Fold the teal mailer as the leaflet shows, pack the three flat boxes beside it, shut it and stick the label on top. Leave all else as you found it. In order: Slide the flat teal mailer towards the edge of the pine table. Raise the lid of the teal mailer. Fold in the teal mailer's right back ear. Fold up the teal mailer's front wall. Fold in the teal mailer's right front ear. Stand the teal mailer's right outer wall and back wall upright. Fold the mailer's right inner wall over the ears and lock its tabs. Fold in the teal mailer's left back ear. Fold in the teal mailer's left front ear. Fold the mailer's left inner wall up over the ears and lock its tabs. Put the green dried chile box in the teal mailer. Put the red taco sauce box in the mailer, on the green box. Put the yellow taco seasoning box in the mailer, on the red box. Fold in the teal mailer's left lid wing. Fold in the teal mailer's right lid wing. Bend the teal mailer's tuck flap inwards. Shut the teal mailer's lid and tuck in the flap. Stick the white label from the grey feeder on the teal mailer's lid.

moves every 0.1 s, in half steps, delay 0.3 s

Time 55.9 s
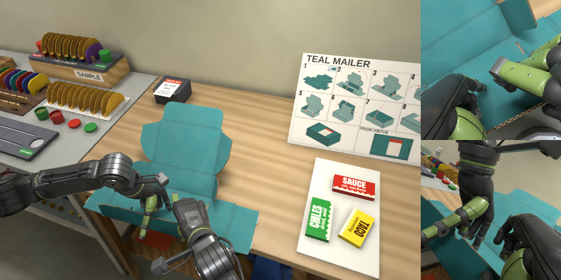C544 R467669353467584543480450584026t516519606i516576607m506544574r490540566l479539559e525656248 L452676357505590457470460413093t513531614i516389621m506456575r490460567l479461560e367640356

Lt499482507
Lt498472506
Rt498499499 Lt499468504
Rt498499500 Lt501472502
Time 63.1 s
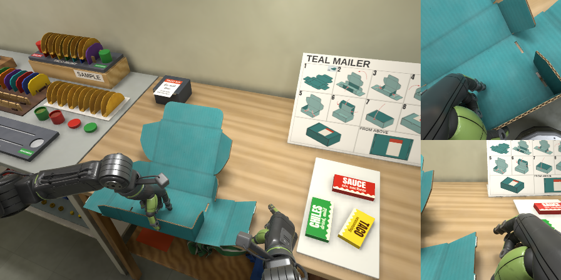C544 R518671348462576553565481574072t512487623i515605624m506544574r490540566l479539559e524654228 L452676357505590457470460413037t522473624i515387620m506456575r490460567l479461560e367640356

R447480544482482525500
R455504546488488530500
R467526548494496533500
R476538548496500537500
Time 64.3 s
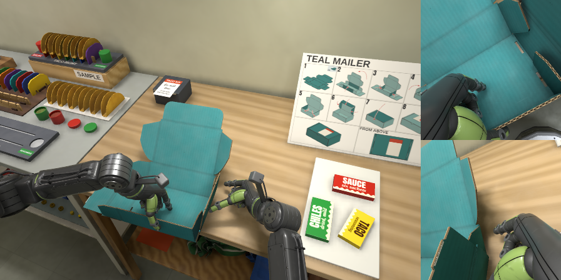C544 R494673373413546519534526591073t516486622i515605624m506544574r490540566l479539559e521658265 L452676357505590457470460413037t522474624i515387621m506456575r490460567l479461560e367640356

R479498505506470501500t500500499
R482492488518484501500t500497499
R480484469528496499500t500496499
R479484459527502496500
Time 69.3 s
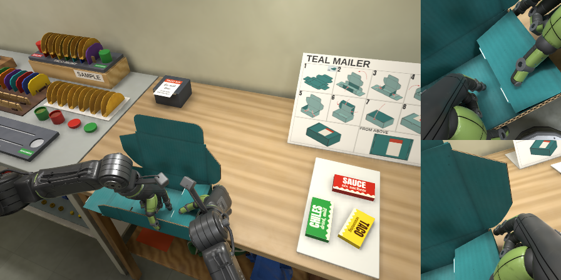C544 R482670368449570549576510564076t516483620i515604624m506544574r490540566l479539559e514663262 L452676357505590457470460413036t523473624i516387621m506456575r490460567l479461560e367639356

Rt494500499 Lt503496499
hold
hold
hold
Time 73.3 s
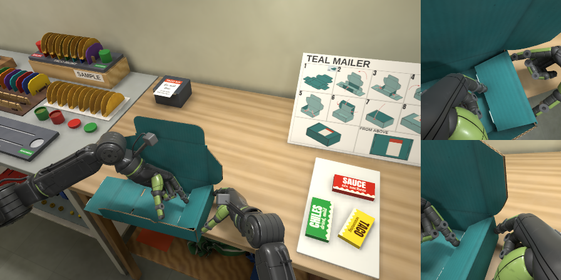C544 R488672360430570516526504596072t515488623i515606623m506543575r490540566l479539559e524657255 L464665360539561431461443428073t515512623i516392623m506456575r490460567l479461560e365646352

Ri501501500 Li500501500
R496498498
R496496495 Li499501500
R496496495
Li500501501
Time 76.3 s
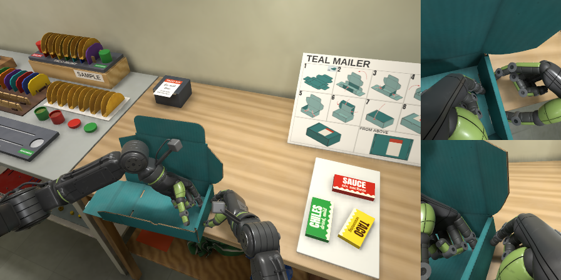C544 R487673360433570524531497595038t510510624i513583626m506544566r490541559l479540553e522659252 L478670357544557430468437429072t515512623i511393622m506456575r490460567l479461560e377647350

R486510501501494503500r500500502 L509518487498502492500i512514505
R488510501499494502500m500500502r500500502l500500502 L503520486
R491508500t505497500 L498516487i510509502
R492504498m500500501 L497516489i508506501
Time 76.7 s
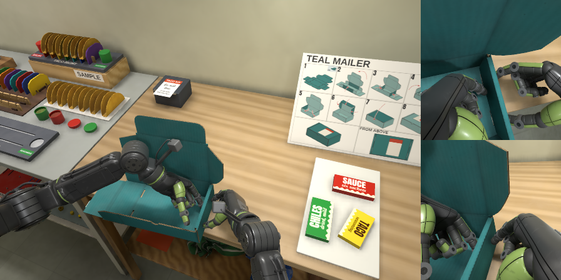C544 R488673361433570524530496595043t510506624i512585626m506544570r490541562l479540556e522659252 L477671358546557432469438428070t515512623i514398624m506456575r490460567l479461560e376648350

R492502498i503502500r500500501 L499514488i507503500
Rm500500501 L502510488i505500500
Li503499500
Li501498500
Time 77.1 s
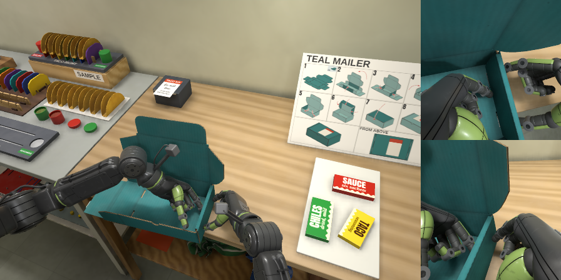C544 R488675360432570523529497596049t512502624i512590626m506544572r490541564l479539558e523658252 L476675358547556432469438428066t515512623i521406627m506456575r490460567l479461560e374649349

Li500497500
hold
L503510486i499496499
L503514486i499495499
L503516486i498494498
Li498493498
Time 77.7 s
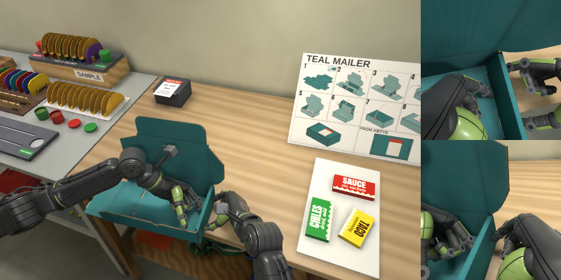C544 R488675360432570523529497596049t512503624i513590625m506544573r490541565l479540558e523658252 L476675358547556432468439428065t515512623i522408627m506456575r490460567l479461560e373650349

L501518485i497492498
Li496493499
Li496492499
Li496492499
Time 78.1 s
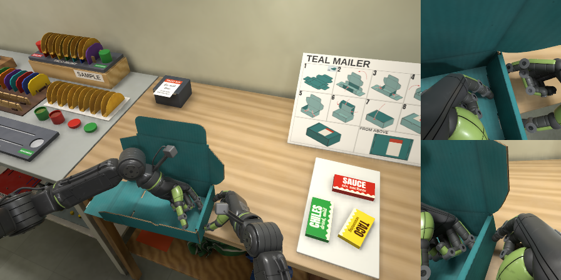C544 R488675360432570522529497596049t512503624i513590625m506544573r490541565l479540558e523658252 L476676359548556432467440427065t515512623i521409627m506456575r490460567l479461560e373650349

Li495491498
L500520484i495490497
L500520484i495489496
Li494488496
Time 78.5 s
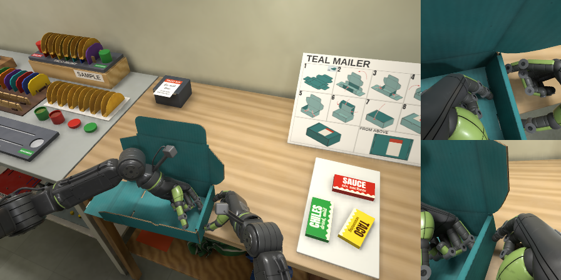C544 R488675360432570522529497596049t512503624i513591625m506544573r490541565l479540558e523658252 L476675359548556432466441427065t515512623i519409627m506456575r490460567l479461560e373650349

Li493489497
Li493489497
R497492496499496502500 Li493490497
R509478491500494500500
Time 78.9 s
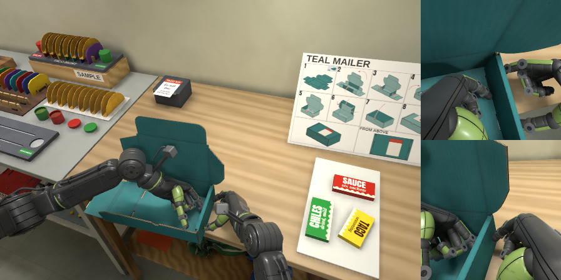C544 R488675360432570522528497596049t512503624i513591625m506544573r490541565l479540558e523658252 L477675358548556432465441427065t515512623i517408626m506456575r490460567l479461560e373650349

R516464488497488496500 Li493491498
R516460488495478493500t500499500i501501500m500500501r500500501l500500501
R510460490494472490500 Li493492498
R506468494494478490500t500499500m500500501
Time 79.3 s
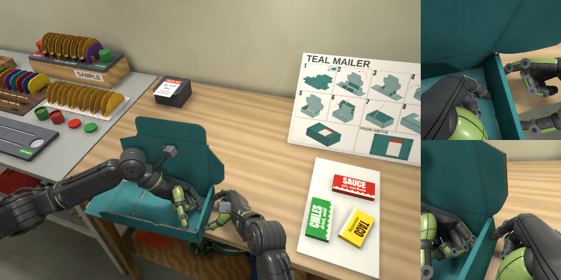C544 R489672359432570520526497597050t515502624i515592625m506544573r490541565l479540558e524657252 L477675358548555432465441427065t515512623i516407626m506456575r490460567l479461560e373650348

R502484496
R499496497
R499498497 L499498497500500500500i493491497
hold
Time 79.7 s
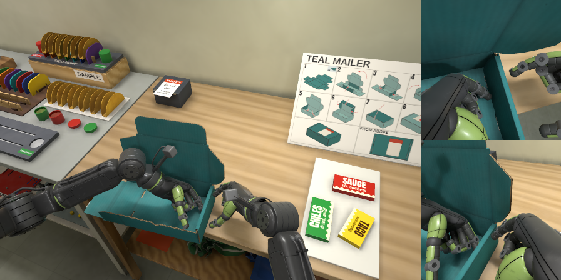C544 R491665357434575506510500600052t515501624i515593625m506544574r490541566l478539559e529651257 L477675358548555432465441427065t515512623i516408626m506456575r490460567l479461560e373650348

hold
hold
R497498501 Li498493498
Li499494499
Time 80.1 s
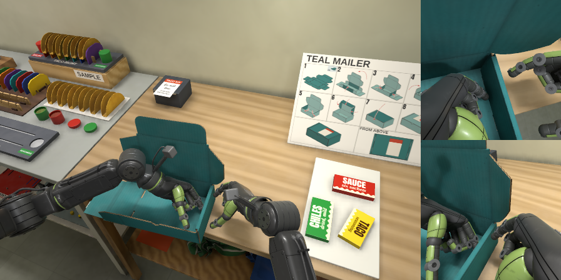C544 R492665356434575506510500600052t515501624i515593625m506544574r490541566l478539559e530651257 L478674358549556433464443426066t515512623i511406625m506456575r490460567l479461560e373651348

L496506500i500494499
R493492501499498493500 L491514495i501494499
R487484502498496483500 L487524491i501493499
R485480503497496480500 L488526489i501493498
R485484503495496479500 Li499492498
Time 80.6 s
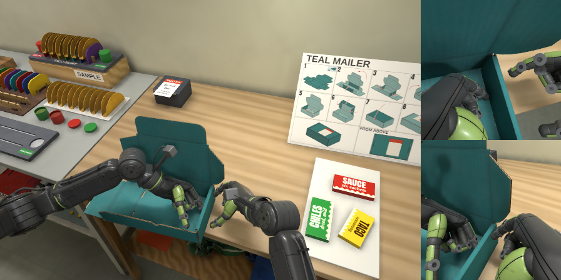C544 R492665357435576506509500600052t515501624i515593625m506544574r490541566l478539559e530651257 L477674358549555433464442427066t515512623i512406626m506456575r490460567l479461560e373650348

R482494504497496476500
R479502505498498474500
R486510501499498481500 Li496492498
R496516500 Lt498499500
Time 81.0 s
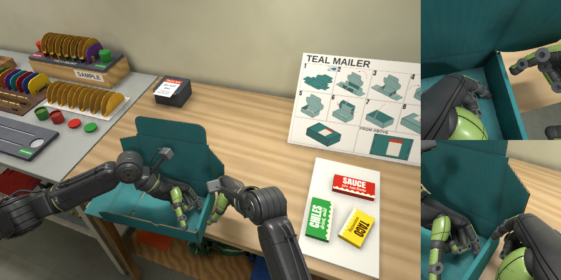C544 R489662358447585502506502600052t515501624i515593625m506544574r490541566l478539559e531648262 L476675358550556434464444426066t516513623i518407626m506456575r490460567l479461560e371652348

R500518500 Li495491498
R499522497
R499522497i499501500 Lt497499500
Lt497500500i494492497
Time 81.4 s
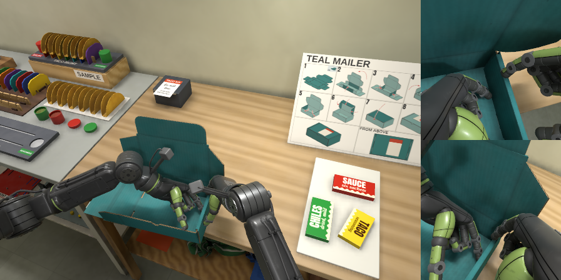C544 R487664358456590502506501600051t515501624i516592625m506544574r490541566l478539559e530647265 L476675358550556434464444426066t516512623i517407626m506456575r490460567l479461560e371652348

Ri498501500 Li494492497
Ri497501500 Lt497500499
Lt497500499i494491497
hold
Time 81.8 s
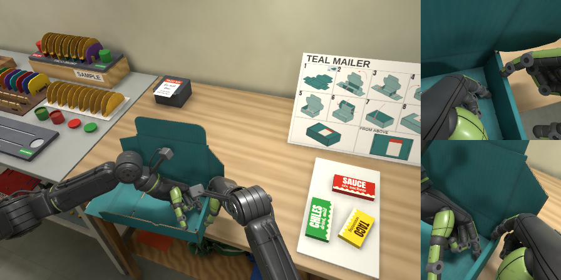C544 R487665358457590504506498600051t515501624i517592626m506544574r490541566l478539559e530648264 L476675358550556434464444426065t516512623i517406626m506456575r490460567l479461560e372652348

Ri496502499 Lt497499500i494492497
Lt497498500
Lt497497501
Li494494499
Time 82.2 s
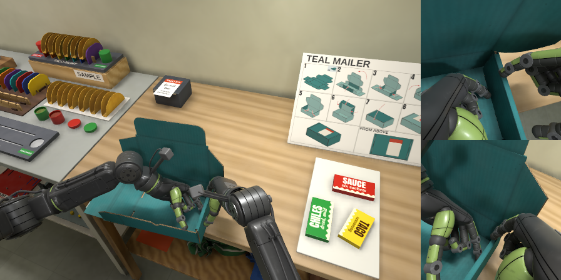C544 R487665358457590504506498600051t515501624i516592626m506544574r490541566l478539559e530648264 L476675358550555434464444426066t516512622i516405626m506456575r490460567l479461560e372652348

Lt498496500i494494498
Ri496502500 Li494494498
Rt500499500i496503500 Lt498495502i495497498
R498506499t500487499i496515497 L495510493t499489503i498504499
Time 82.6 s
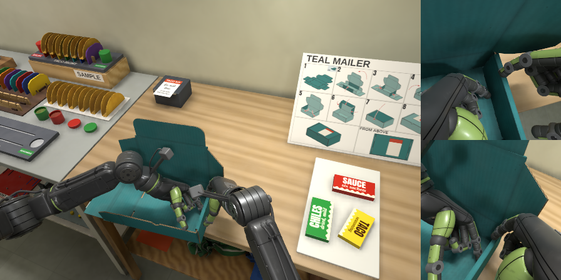C544 R487665358456590504505498600052t515501624i516592625m506544574r490541566l478539559e530648264 L476675358550555433463444426065t515511623i516406627m506456575r490460567l479461560e372652348

R496488500t500487499i496518495 L494494490t499494501i499503498
R498472499489504503500i497517494 L483472493502500505500t499498501
R501462494487508507500t500497499i501505498 L462452502512500504500
R499464486483514511500i503497502 L444444506519500503500t499499500i500505491
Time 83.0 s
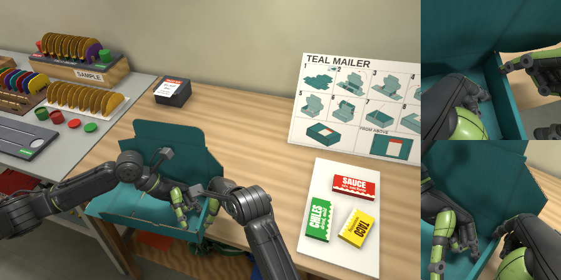C544 R487665358457590503505500600064t515493624i513601624m506544574r490541566l478539559e530648264 L476675357549555432464442427058t517507624i515411628m506456575r490460567l479461560e372651348

R494470481476518514500i503495503 L433450510524500502500t500482501i501511501m500500498r500499498l500500498
R490474485475520514500i502496502 L425456516526500503500t500496500i500499498m500500499r500500499l500501500
R485478490475518509500i501498501 L422464522524498502500t500495497i500499494
R480480494475512505500 L414472529520496497500t500496491m500500501r500500501
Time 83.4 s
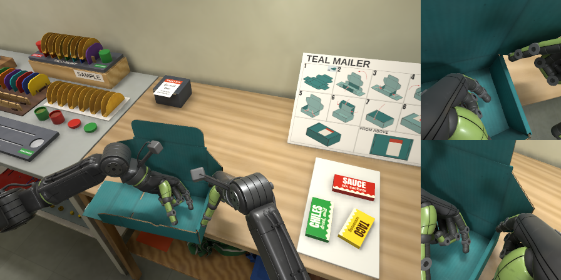C544 R487658356451587496513511599073t515488623i514609622m506544574r490541566l478539559e531645268 L468666358547563438466449421053t515504625i515415622m506456575r490460567l479461560e366649350

R474484497475508500500 L405480533516492495500t501488497i501507499m500501500r500500499l501499499
R466488500477504497500 L400486537515492492500t500503502i500499499r499500500l501499500e394478477
R461490501478502495500 L399490539515492490500t500503499m500500501
R455494503481500492500 L401498544512490486500t500497496i500499500m500500501r500500501
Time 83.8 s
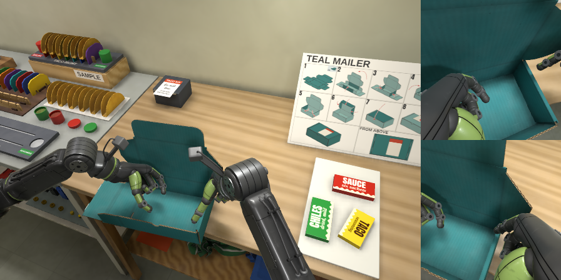C544 R483653354444582487523531592072t515488623i515606624m506544574r490541566l478539559e531643274 L450660364549572451468463413041t515492620i515416617m506456574r490460566l478462560e351645351

R448500504487496491500 L405506546510490485500t500485498i501512499m500500498r500499498l500500498
R442512503488492489500 L414512549509492482500t499500497i500499499m500499500r501500500l500501500
R436524502489492487500 L425516555509494482500t500502500i500499500m500499500
R432538504492492485500 L443520560509496484500t500497498i500503499m500500498r500500499l500500499
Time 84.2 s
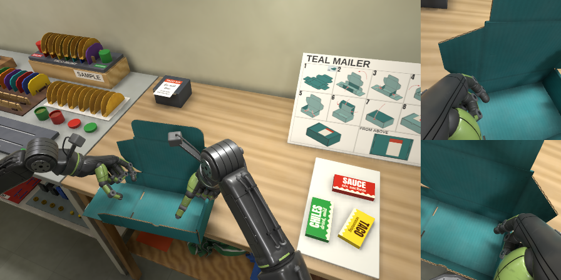C544 R475652354448582475526543587072t515488623i515606624m506544574r490541566l478539559e526640285 L429659374559572463472475407037t516489620i515417618m506457574r490460566l479461560e327640344

R429552505496490482500 L458522561510496485500t500503497i500497500m500500501r499500501l500499500
R444560502497492485500 L480524550508498489500t498504497
R466564500499494488500 L497526539507498495500t499506498r500500501
R483558498502496492500 L507522524505498498500t500502499
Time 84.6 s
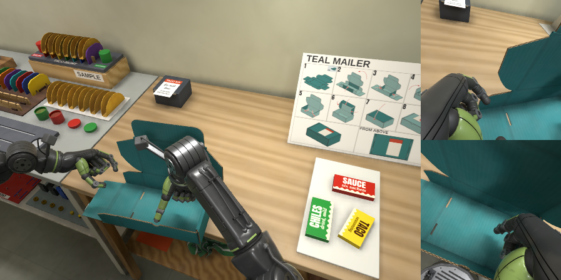C544 R460659355459584466525547585072t515488623i515606624m506544574r490541566l478539559e518640295 L415662387568566470473485405030t515485619i516422617m506456573r490460565l479461558e313635334

R491548495 L507512513
R496536495501498498500 L503504504503500499500
R498528495
R500518496
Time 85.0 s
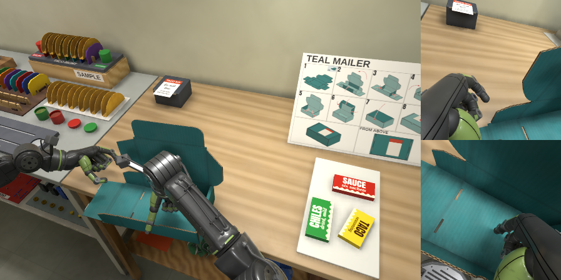C544 R454672356467587463525545585072t515488623i515606624m506544574r490541566l478539559e512644298 L413667395571565474473491404039t515491616i515416617m506456575r490460566l478461559e314638334

hold
L503500499
hold
Ri502503499
